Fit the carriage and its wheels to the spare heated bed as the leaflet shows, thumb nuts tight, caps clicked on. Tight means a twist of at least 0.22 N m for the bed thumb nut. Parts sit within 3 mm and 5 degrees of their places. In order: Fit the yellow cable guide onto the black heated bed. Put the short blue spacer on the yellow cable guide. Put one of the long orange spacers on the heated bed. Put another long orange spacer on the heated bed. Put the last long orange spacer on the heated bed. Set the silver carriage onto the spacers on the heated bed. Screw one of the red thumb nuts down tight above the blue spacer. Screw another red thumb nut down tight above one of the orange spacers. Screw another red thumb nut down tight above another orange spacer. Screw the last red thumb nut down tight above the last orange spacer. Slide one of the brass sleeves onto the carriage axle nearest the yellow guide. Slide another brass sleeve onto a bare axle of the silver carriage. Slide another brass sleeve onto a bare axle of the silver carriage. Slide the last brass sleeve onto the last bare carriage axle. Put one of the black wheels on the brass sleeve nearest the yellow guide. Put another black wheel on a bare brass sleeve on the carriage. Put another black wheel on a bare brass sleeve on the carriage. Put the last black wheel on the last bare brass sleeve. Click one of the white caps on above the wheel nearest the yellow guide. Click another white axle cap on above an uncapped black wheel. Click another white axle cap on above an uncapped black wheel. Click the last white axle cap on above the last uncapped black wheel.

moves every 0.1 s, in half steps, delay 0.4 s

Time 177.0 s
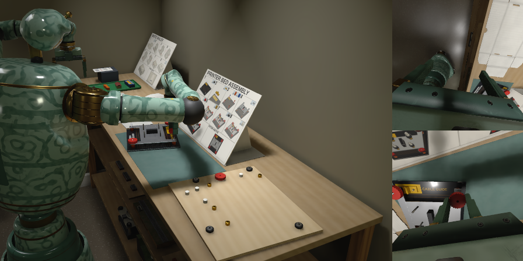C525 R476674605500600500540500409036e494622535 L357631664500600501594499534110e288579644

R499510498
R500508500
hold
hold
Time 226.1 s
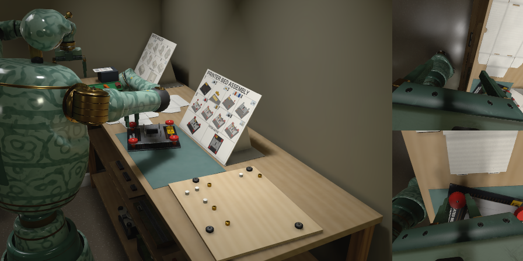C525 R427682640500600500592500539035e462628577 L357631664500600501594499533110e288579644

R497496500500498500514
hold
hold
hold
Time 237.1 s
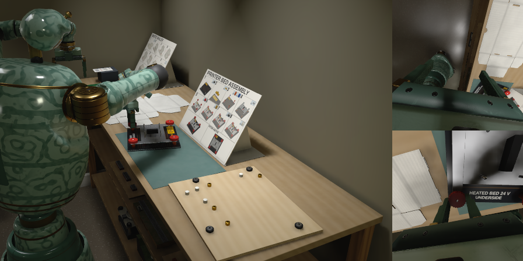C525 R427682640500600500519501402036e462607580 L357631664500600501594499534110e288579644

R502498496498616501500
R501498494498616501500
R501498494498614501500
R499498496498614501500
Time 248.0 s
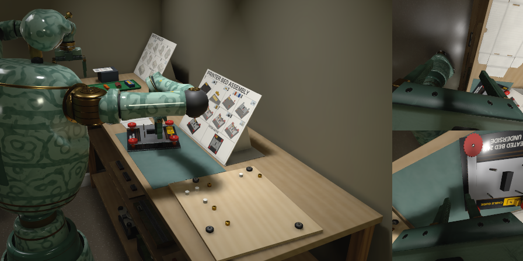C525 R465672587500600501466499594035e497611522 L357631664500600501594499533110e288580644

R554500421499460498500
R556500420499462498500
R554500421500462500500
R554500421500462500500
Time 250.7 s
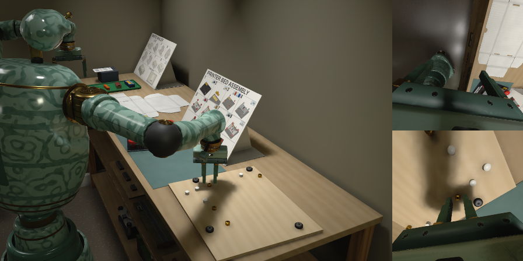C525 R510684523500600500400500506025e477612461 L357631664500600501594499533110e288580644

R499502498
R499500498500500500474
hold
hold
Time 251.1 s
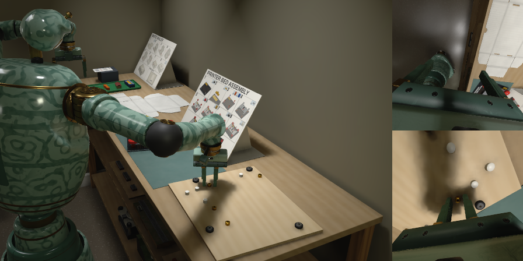C525 R510686523500600500400500506025e478612462 L357631664500600501594499533110e288580644

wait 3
R500474500
R498446501
R493426514
R484420531e508500506
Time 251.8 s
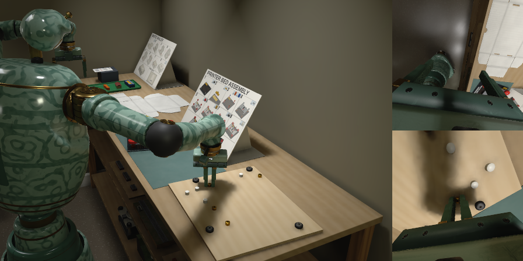C525 R510687523500600500400500506012e477612462 L357631664500600501594499533110e288580644

R472444560
R459476586
R454494595500498500500
R454496598
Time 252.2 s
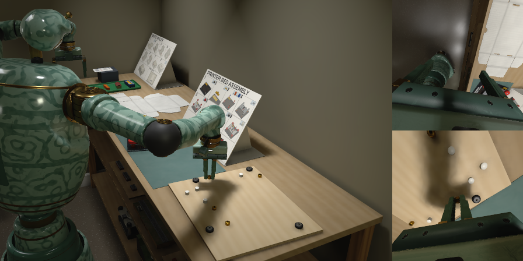C525 R509675525500600500400500507012e477611461 L357631664500600501594499534110e288579644

R454498595
R454498595
R455498597
R455498597
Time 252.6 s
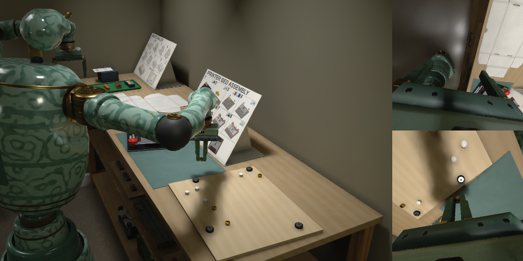C525 R501669543500600500400500506012e487610475 L357632664500600501594500533110e288579644

R454500598
R455500597e517496605
R454498595
R454496595
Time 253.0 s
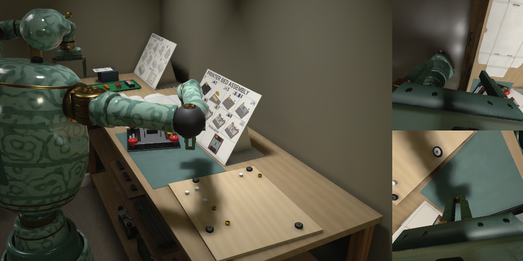C525 R491669564500600500400500506012e495611495 L357631664500600501594500533110e288579644

R454498595
R455498597501498502500
R455500597
R455500597
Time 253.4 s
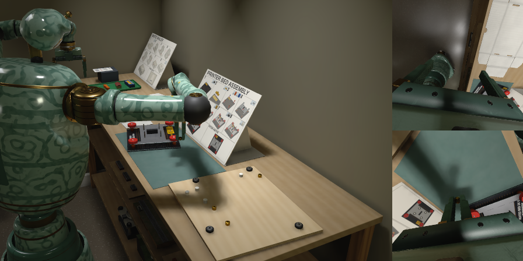C525 R481669585500600500400500506013e497610518 L357631664500600501594500533110e288579644

R455498597502500499500
R457498595
R459498591
R462502583
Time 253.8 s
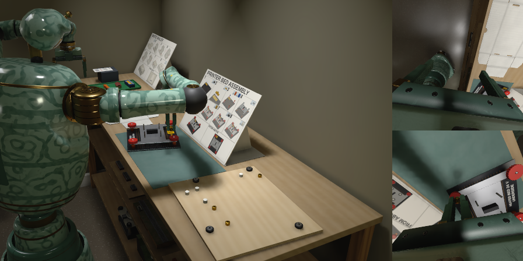C525 R471670606499600499400499505013e493611540 L357631664500600501594500533110e288579644

R473510564
R483518542
R494512518
R500504503
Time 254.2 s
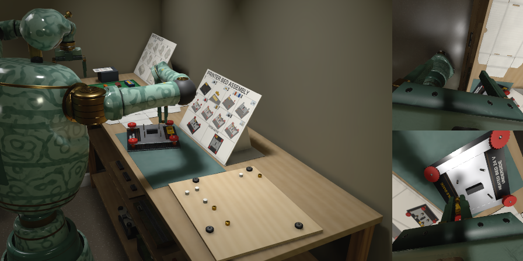C525 R462670626500600499400500505013e482611560 L357631664500600501594500533110e288579644

hold
hold
hold
R500498500
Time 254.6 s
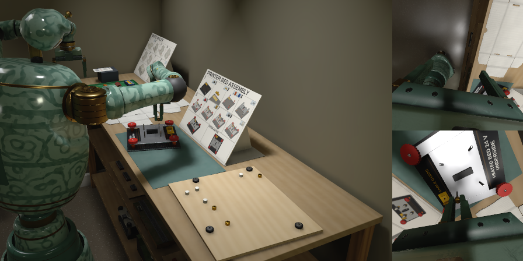C525 R458672634500600500400500505013e479613565 L357631664500600501594500533110e288579644

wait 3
R500506497
R500514497
R500512497
R500508497
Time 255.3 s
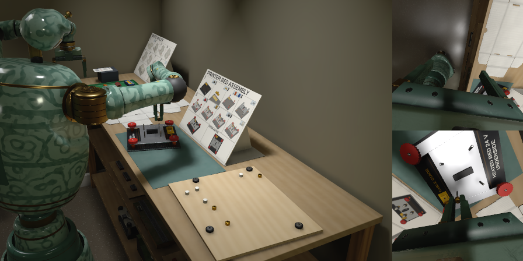C525 R458672634500600500400500505013e479612565 L357631664500600501594499534110e288579644

R499508498
R499510498
R500508500
hold
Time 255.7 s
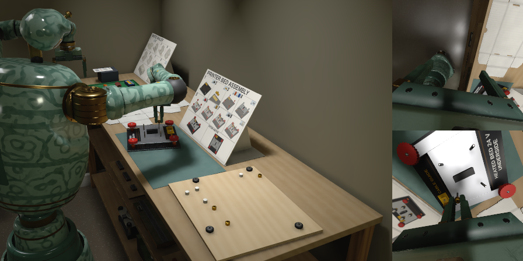C525 R458675634500600500400500505013e479614564 L357631664500600501594499533110e288579644

hold
hold
R500510500
R500520500
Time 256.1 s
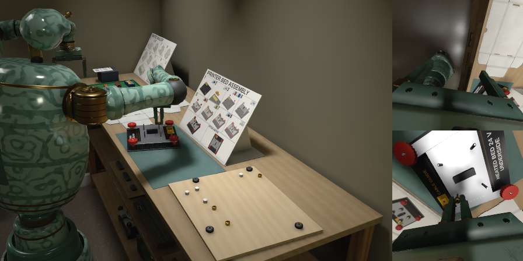C525 R458677634500600500400500505013e479615565 L357631664500600501594499533110e288579644

R500522500
R500518500
R500514500
R500512500
hold
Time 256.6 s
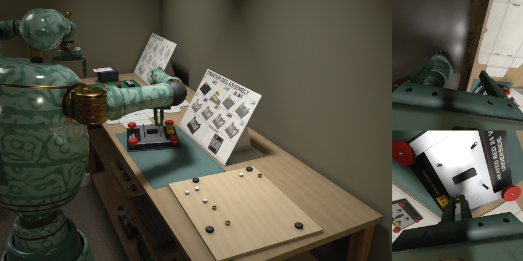C525 R458679634500600500400500505013e478617565 L357631664500600501594499533110e288579644

hold
hold
R500502500500500500513
hold
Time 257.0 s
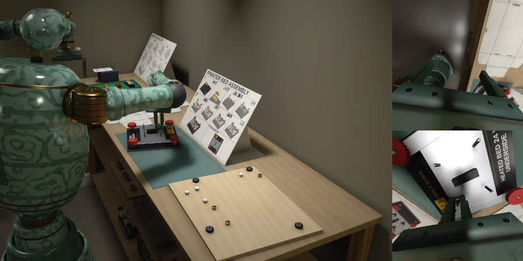C525 R458682634500600500400500505013e478618565 L357631664500600501594499533110e288579644

hold
hold
hold
hold
hold
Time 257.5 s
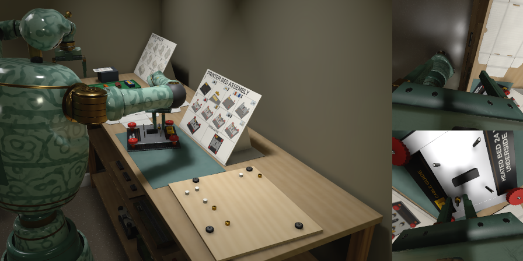C525 R458683634500600500400500505026e478618565 L357631664500600501594499533110e288579644

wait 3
R499472498
R502446493500500500510
R514444463
R525460427
R536478405
R538492396
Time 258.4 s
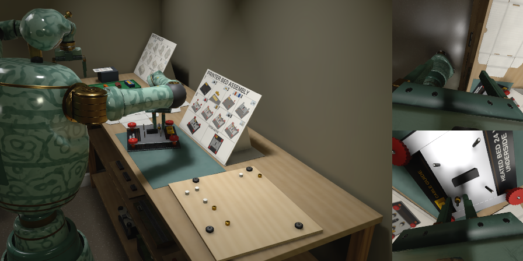C525 R458681634500600500400500505026e478617565 L357631664500600501594500533110e288579644

R539500393498498501500
R539502393
R539502393
R539500393
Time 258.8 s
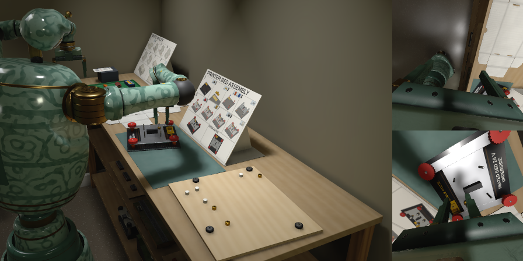C525 R465671618500600501400500505036e490612547 L357631664500600501594499533110e288579644

R539500393
R539500393
R542500393
R542500393
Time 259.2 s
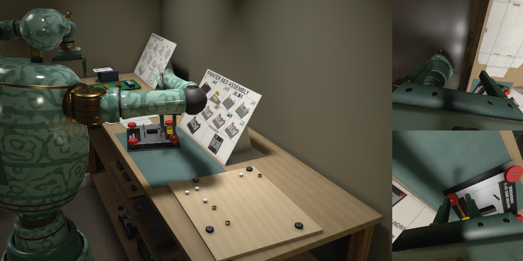C525 R473672596500600501400500504036e497611524 L357631664500600501594499533110e288579644

R539502393
R539502393499498498500
R539500393
R540500394
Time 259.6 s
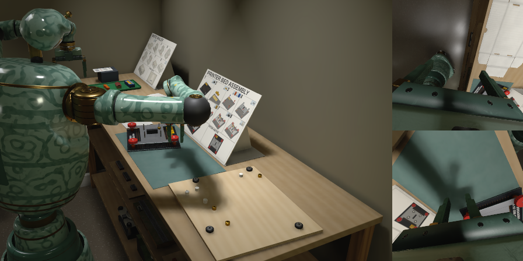C525 R482671573500600501400500504036e496611499 L357631664500600501594499533110e288579644

R540502394
R540502394e439506410
R539500393e435504421
R540500394e434498430
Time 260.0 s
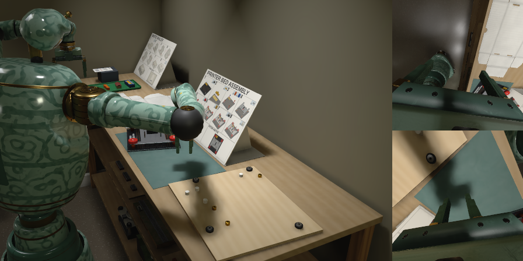C525 R490671550500600501400500503036e487610475 L357631664500600501594499533110e288579644

R542500393e437492443
R540500394e438492447
R540500394e444490458
R538502396500498500500e453490469
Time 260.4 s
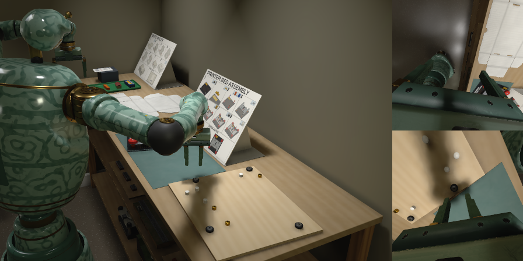C525 R499672527500600501400500503036e473611457 L357631664500600501594499533110e288579644

R536516405e464496478
R530532421e476502486
R520542449e491508495
R509542477e500510500
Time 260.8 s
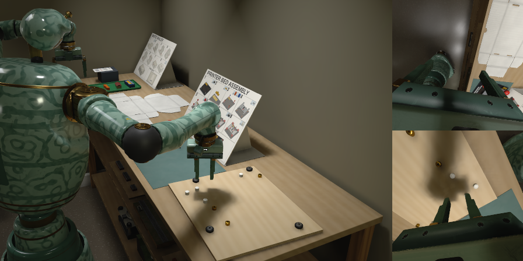C525 R507672505500600501400500503036e461609448 L357631664500600501594499533110e288579644

R502526493e501508502
hold
R498500501
hold
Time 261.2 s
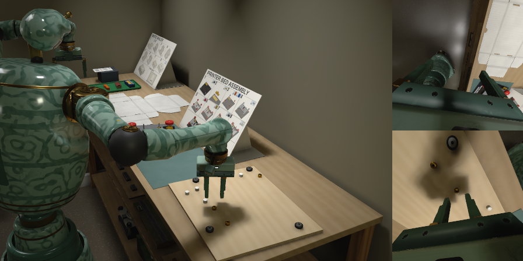C525 R513679490500600501400500502036e458610446 L357631664500600501594499534110e288579644

hold
hold
hold
R497506497500500500490
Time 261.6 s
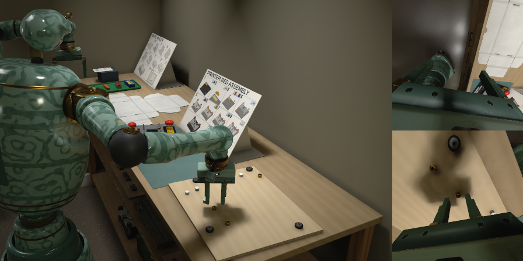C525 R513681490500600500400500502036e458611446 L357631664500600501594499533110e288580644

R496516495
R497520497
R500518500
R500514500
R500510500
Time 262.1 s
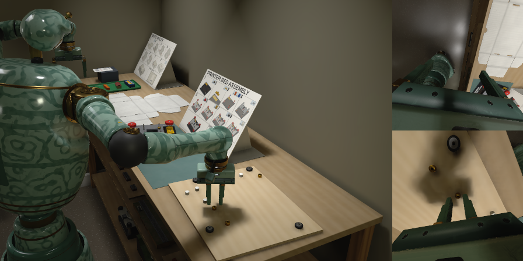C525 R513683490500600500400500502026e458611446 L357631664500600501594499533110e288580644

hold
hold
R499498498500500500474
hold
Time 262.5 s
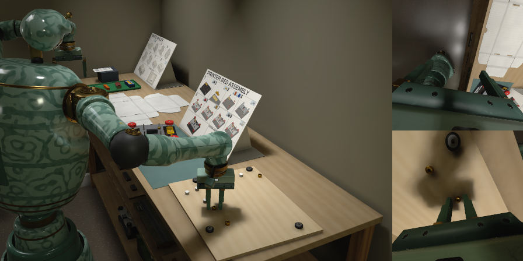C525 R513686490500600500400500502026e458612446 L357631664500600501594499533110e288580644

R500500500
hold
hold
hold
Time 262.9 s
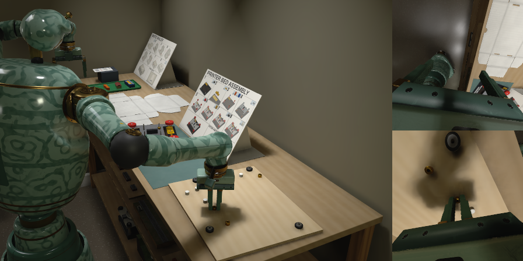C525 R512686489500600500400500502013e458612446 L357631664500600501594499533110e288580644

R499474498
R498448501e489488493
R491426515e495484497
R485420533e505480503
R474444560e515488509
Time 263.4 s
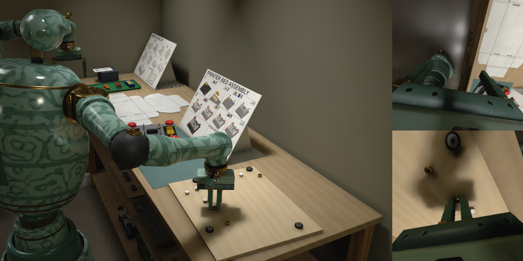C525 R513684490500600500400500502013e458611446 L357631664500600501594500533110e288580644

R463476585e531500519
R459494598e544508528
R459498601e552510535
R458500600500498500500e556510539
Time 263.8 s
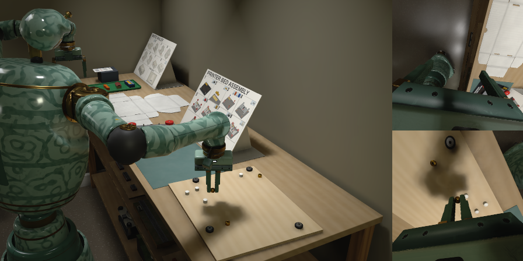C525 R510670497500600500400500502013e458608446 L357631664500600501594499533110e288579644

R458500597e560508551
R459500598
R459498598
R459498598
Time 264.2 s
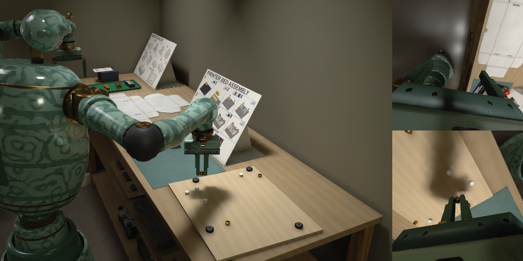C525 R501669518500600500400500502013e469609454 L357631664500600501594499533110e288579644

R458498597
R459498598
R461500600501498502500e551498600
R459500598
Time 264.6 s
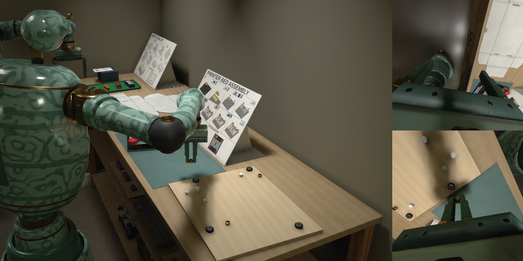C525 R492669540500600499400500502013e483611468 L357631664500600501594500533110e288580644

R459498598
R459500598
R459498598
R459498598
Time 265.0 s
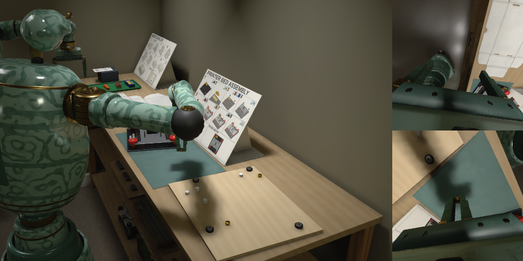C525 R483669561500600499400500501013e494610490 L357631664500600501594499533110e288579644

R459498598
R461498600
R462500599
R463500593
